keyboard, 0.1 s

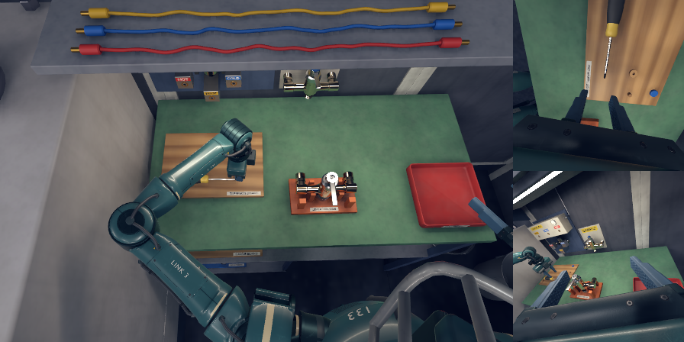R 491 608 216, -39 29 87, 92 12 37, 110. L -43 866 385, 1 100 0, 11 0 99, 40. Base. Camera 994, 0 91 40, 100 -1 0

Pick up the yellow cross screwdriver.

L> a25 f10 w3 q2
